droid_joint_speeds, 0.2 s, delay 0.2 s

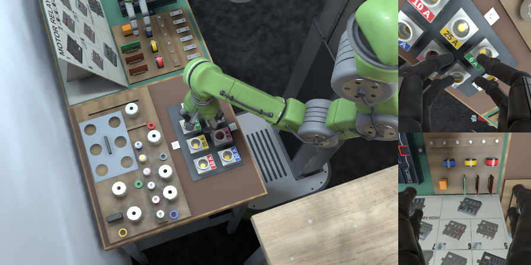R joints 22 -33 90 60 112 156 1, 414 -330 209, 0 0 -100, 0 100 0, 126, tips 18 -74 147, 18 74 147, -18 74 147, -18 -74 147. L joints -37 -31 54 87 125 141 -63, 332 14 93, 1 1 -100, 71 -70 0, 30, tips 18 23 147, 18 -23 146, -18 -23 147, -18 23 147. Torso joints 775. Base. Camera 513 488 1261, -13 -35 -93, -94 33 1

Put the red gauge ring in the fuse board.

[0.00, -0.01, 0.00, 0.00, 0.00, 0.00, 0.00, 0.00, 0.000, 0.000, 0.000, 0.000, 0.000, 0.000, 0.000, 0.000, 0.000, 0.000, 0.000, 0.000, 0.08, 1.15, -0.68, -0.56, 0.16, -0.16, 1.62, 0.76, 0.000, 0.000, 0.000, 0.000, 0.000, 0.000, 0.000, 0.000, 0.000, 0.000, 0.000, 0.000, 0.000, 0.000, 0.000, 0.00]
